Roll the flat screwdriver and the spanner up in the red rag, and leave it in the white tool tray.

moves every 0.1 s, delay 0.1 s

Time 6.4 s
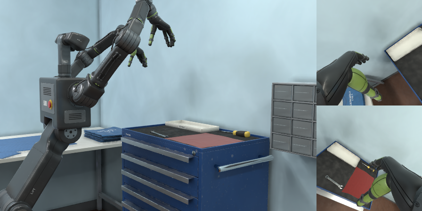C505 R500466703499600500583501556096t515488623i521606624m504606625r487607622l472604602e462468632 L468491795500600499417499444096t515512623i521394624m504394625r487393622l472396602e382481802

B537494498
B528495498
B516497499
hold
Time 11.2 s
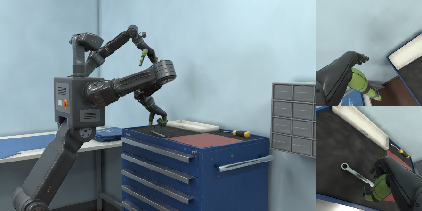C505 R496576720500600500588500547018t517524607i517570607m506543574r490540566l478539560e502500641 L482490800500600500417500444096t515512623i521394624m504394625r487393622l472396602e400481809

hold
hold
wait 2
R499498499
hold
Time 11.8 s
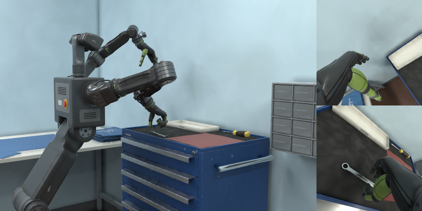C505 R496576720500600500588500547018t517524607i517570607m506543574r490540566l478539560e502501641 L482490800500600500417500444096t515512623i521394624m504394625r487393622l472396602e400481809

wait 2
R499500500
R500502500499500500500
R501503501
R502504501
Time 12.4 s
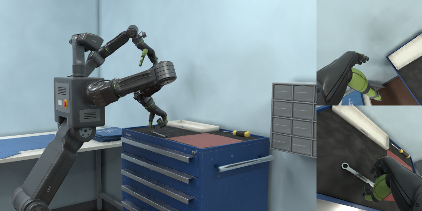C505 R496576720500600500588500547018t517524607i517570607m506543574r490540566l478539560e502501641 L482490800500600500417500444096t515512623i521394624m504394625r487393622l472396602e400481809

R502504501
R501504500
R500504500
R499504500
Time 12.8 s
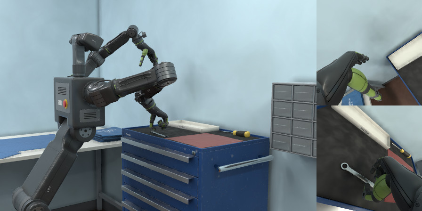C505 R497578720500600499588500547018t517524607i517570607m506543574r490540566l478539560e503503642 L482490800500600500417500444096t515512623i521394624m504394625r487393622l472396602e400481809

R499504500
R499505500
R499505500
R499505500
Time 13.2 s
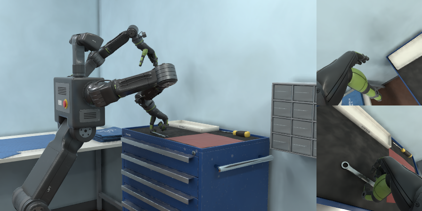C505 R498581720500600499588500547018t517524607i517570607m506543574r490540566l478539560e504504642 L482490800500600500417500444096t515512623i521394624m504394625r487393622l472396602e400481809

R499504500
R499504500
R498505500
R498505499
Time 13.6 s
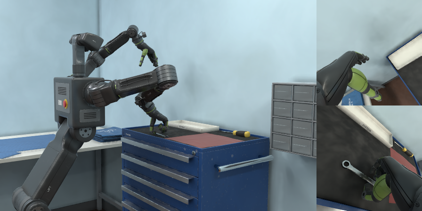C505 R498583720500600500588500547018t517524607i517570607m506543574r490540566l478539560e504505643 L482490800500600500417500444096t515512623i521394624m504394625r487393622l472396602e400481809

R499505499e502508500
R499504500e502511500
R499498500i500501501e500498500
hold
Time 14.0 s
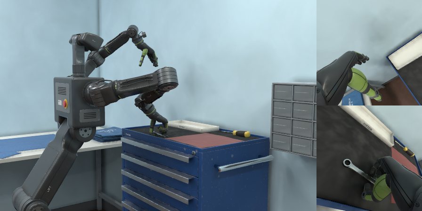C505 R498585720500600500589500546018t517524606i517569606m506543574r490540566l478539560e505508643 L482490800500600500417500444096t515512623i521394624m504394625r487393622l472396602e400481809

R499499500i500501501
hold
hold
hold
Rt500505500i500495501
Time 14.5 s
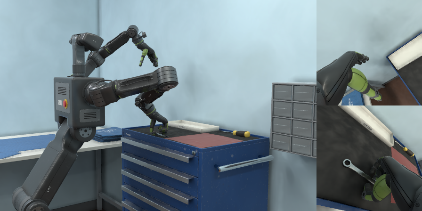C505 R498585720500600500589500547018t517524606i517570607m506543574r490540566l478539560e505507643 L482490800500600500417500444096t515512623i521394624m504394625r487393622l472396602e400481809

Ri500495500
Ri500495500
Ri501495500
Ri501495500
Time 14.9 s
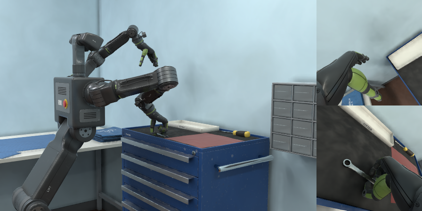C505 R498585720500600500589500547011t517528607i517565608m506543574r490540566l478539560e505507643 L482490800500600500417500444096t515512623i521394624m504394625r487393622l472396602e400481809

Rt501502500i501495500
Rt500503500i500495500
Rt500504500i500495501
Rt500504500i500496501
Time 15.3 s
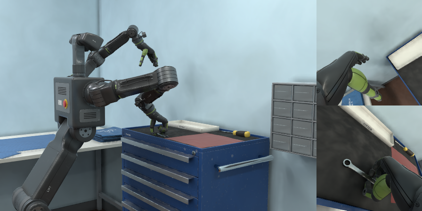C505 R497585720500600500589500547005t517531607i518559608m506543574r490540566l478539560e505507643 L482490800500600500417500444096t515512623i521394624m504394625r487393622l472396602e400481809

Rt500504500i500495500
Rt500500499i500499499
Rt501502498i501497498m500500498r500500498l501500499
Rm500500497r500500497l501500497
Rt501504498i501496498m500500497r500500497
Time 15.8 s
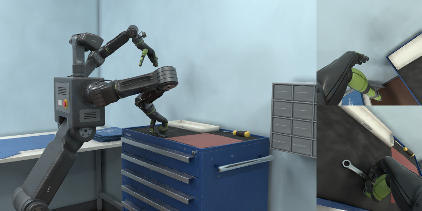C505 R497585720500600500589500547002t518533606i519557608m506543573r490540565l479539559e505507643 L482490800500600500417500444096t515512623i521394624m504394625r487393622l472396602e400481809

Rm500500497r500500497l500500497
Rt500503499m500500497r500500497
Rm500500497r500501498l500501498
R499499500t500502499i501495498r500501498
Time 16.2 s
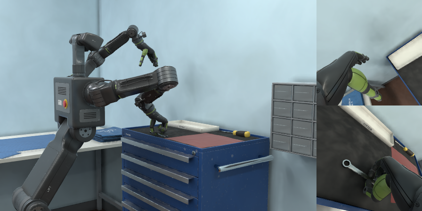C505 R497584720500600500588500547002t518534606i519557608m506543569r490540561l479539556e505507643 L482490800500600500417500444096t515512623i521394624m504394625r487393622l472396602e400481809

R499496500
R500492500
R501486499
R503481498
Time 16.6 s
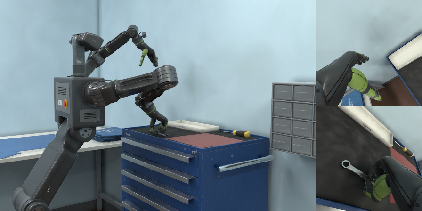C505 R498583720500600499588501547001t518534606i519557608m506543568r490541560l479540555e504506643 L482490800500600500417500444096t515512623i521394624m504394625r487393622l472396602e400481809

R507476495
R513473492
R520474488t500504498m500501499r499501499l500500499
R527479484i500495497m500501498r499501498l500501498
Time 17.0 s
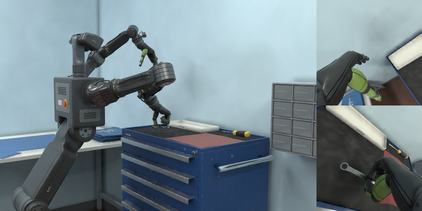C505 R502572717500600499588500547001t518533607i519556608m506543568r490541560l479540554e501503636 L482490800500600500417500444096t515512623i521394624m504394625r487393622l472396602e400481809

R535487479500499500500t500506497i500493497m500500497
R541494475t501507496m500500497r500501498l500501498e488524465
R544498473501499499500e487524469
R545501472e487517475
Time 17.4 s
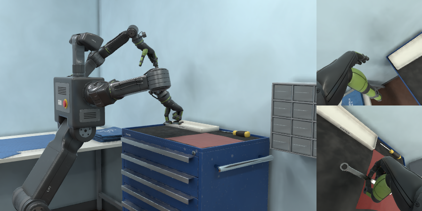C505 R519568707499600499588501547001t518533607i519555607m506544564r490542558l478542552e496508621 L482490800500600500417500444096t515512623i521394624m504394625r487393622l472396602e400481809

R545500472500499499500i501495498m500501499r500501499l500500499
R544500473
R541504475500499499500
R538508477
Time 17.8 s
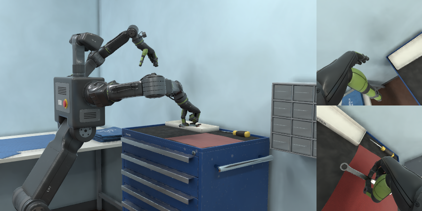C505 R539569695500600500587500548002t518533607i519555607m506545563r490543556l478542551e491515612 L482490800500600500417500444096t515512623i521394624m504394625r487393622l472396602e400481809

R531515480
R524520484
R515521490
R508520494
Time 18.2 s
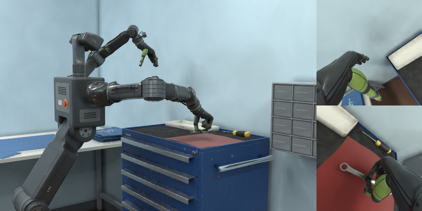C505 R552577687500600500587501549002t518533607i519555607m506545563r490543556l478542551e490518610 L482490800500600500417500444096t515512623i521394624m504394625r487393622l472396602e400481809

R503515498
R500509500
R498503500
R498500500
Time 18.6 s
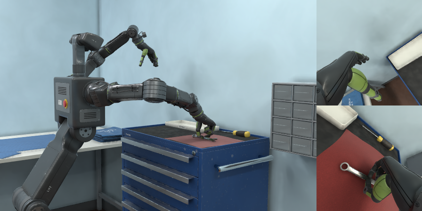C505 R554583686500600500587500549002t518533607i519555607m506545563r490543556l478542551e491519611 L482490800500600500417500444096t515512623i521394624m504394625r487393622l472396602e399481810

hold
hold
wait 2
R498499501
hold
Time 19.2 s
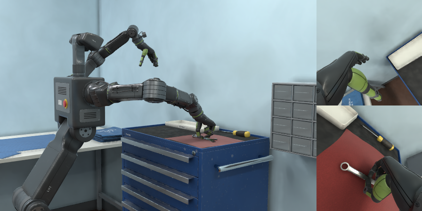C505 R554583686500600500587500549002t518533607i519555607m506545563r490543556l478542551e491520611 L482490800500600500417500444096t515512623i521394624m504394625r487393622l472396602e399481810

hold
hold
Rt500504497i500498499
R498498500t500499500i500499500
Rt500498500i500502500
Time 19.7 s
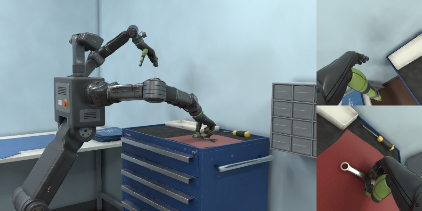C505 R554583686500600500587500549002t518533607i519555608m506545563r490543556l478542551e491519611 L482490800500600500417500444096t515512623i521394624m504394625r487393622l472396602e399481809

R499496500t500495501i500504500
R499489501t500492500i499511500m500499503r500499502l500499501
R499482501t500495500m500499507l500500503
R498478500t500499499i499506500m500498507r500497504l501499503
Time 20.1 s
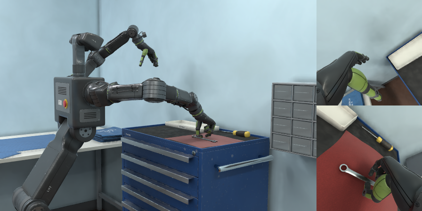C505 R554580686500600500587500549012t518526608i518563608m506544565r490542557l478541552e491519611 L482490800500600500417500444096t515512623i521394624m504394625r487393622l472396602e399481809

R498478500t500502499m500500506r500497504l501498505
R499486500m500500504r500497504l501498504
Rm500500503r500500502l500500503
Rr500500502l500500502
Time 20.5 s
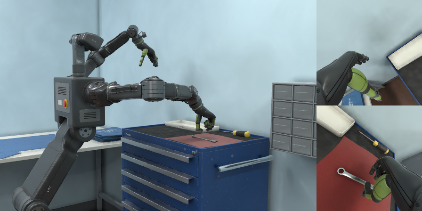C505 R554574686500600500587500549013t518527607i518566608m506544573r490539562l478539557e490518610 L482490800500600500417500444096t515512623i521394624m504394625r487393622l472396602e399481810

Rm500500501r500500502
Rr500500502
Rt500498504i499504506m500500505r500500502
Rt500487513i499516515m499503520r500499513l501498505
Rt499473517i501530516m498523542r498513542l501501527
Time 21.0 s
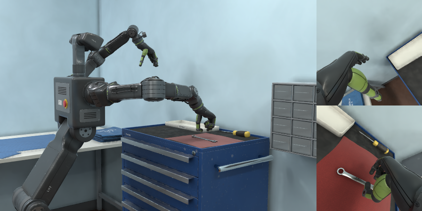C505 R554574686500600500587500549013t518527608i517568610m506543575r490539565l478539559e490518610 L482490800500600500417500444096t515512623i521394624m504394625r487393622l472396602e399481809

Rt499467511i503532508m498555543r496542554l497524546
Rt499475503i505520501m499552527r497568538l492559538
Rt498488500i503508499m500536508r499554513l493561514
Rt498494499m500516500r501522499l496536497
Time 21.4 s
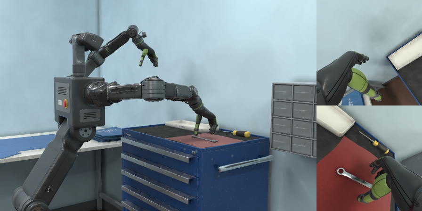C505 R554574686500600500587500549089t517493624i519604625m504590625r487579623l475564607e490518610 L482490800500600500417500444096t515512623i521394624m504394625r487393622l472396602e399481810

Rr501507498l500512496
Rt500502500i500498500m500500499r500501499l500502500
R503494503t500512501i500488501m500488500r500489500l501495503
R511488507t500515501m500488500l501493503
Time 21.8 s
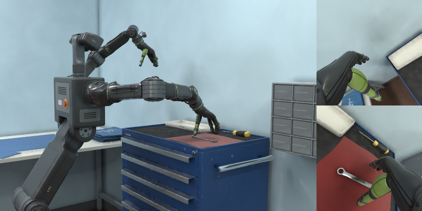C505 R554574686500600500587500549096t515489623i521603625m504605625r487605621l472601604e490518610 L482490800500600500417500444096t515512623i521394624m504394625r487393622l472396602e399481810

R521484511500500499500t500514500i501491499m500488500r500488500l501493503
R529481514501499497500t500506500i501493499m500495500r500496500l500493503
R535482517503499494500t500504500i500497500m500495500r500495500
R538487518504499492500t500504500m500499500r500497500
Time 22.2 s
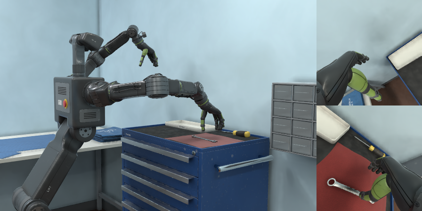C505 R563568691501600501587498550070t515505624i521589625m504590625r487590622l473593608e495515617 L482490800500600500417500444096t515512623i521394624m504394625r487393622l472396602e399481810

R540493519506499489500t500508500i500499500m500499500
R541497520507499487500t500503500m500499500e513501525
R541499520507499487500t500498500m500498500e514504528
R540501519507499488500t500496500e513507529
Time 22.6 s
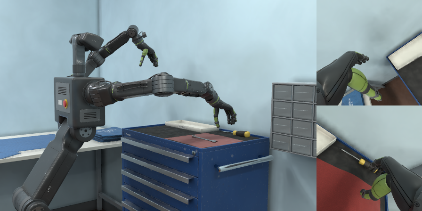C505 R582565700515598509585482550062t515511624i521587625m504588625r487587622l472589609e501514627 L482490800500600500417500444096t515512623i521394624m504394625r487393622l472396602e399481809

R535505517505499490500
R530508514503500493500
R523509511502500496500
R515509508
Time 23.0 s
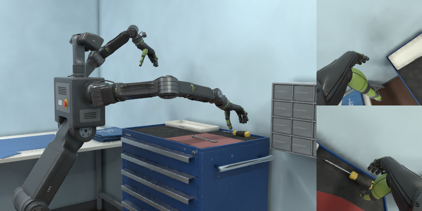C505 R598568708528595517581468549064t515508624i521587625m504587625r487587622l472589609e506518640 L482490800500600500417500444096t515512623i521394624m504394625r487393622l472396602e399481809

R508505504
R501501501
R498499500500500499500
hold
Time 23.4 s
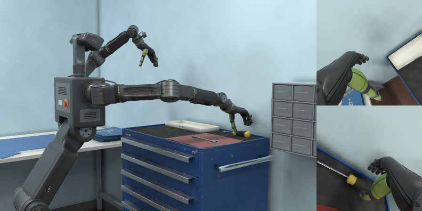C505 R603571710529594518580466549064t515507624i521587625m504587625r487587622l472589609e508522646 L482490800500600500417500444096t515512623i521394624m504394625r487393622l472396602e399481809

hold
hold
hold
R497498501
hold
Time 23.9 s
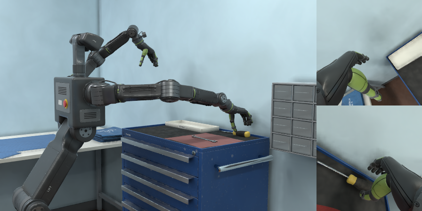C505 R603571710529594518580466549064t515507624i521587625m504587625r487587622l472589609e508522646 L482490800500600500417500444096t515512623i521394624m504394625r487393622l472396602e399481809

R498497500
hold
hold
R498503501t500508500i500493500m500493500r500493500l500494500
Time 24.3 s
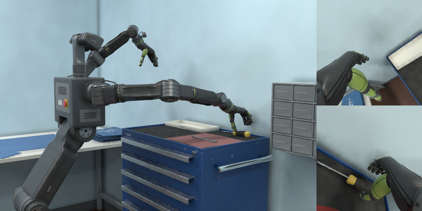C505 R603570710529594518580466549064t515507624i521587625m504587625r487587622l472589609e508522646 L482490800500600500417500444096t515512623i521394624m504394625r487393622l472396602e399481809

R498507502t500512500i500488500m500488500r500488500l500490500
R497510502t500512500i500488500m500488500r500488500l500490499
R497511501500501500500t500510500i500488500m500488500r500488500l500490500
R498510501t500509500i500488500m500488500r500488500l500488500
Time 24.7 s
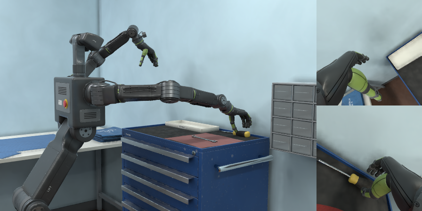C505 R603574710529594518580466549043t515518624i521576625m504576625r487577622l472579609e508523647 L482490800500600500417500444096t515512623i521394624m504394625r487393622l472396602e399481809

R498507501t500509500i500487500m500488500r500487500l500488500
R498503501t500499500i500494500m500495500r500494500l500490500
R497502500500500500500t500500499i500498500m500499500r500499499l500494500
Rt500506499i500498499m500499499r500498499l500496500
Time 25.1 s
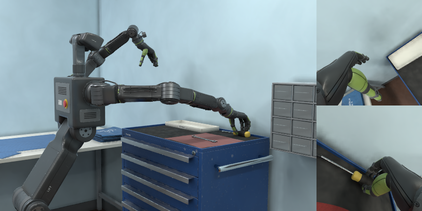C505 R603577711530594518580465548026t515524625i521564626m504565626r487564622l472565609e508524648 L482490800500600500417500444096t515512623i521394624m504394625r487393622l472396602e399481809

Rt501512497i499495498m500497498r500499499
Rt501514497i499493498m500496499
Rm500496499
R498501500i500492498m500495499
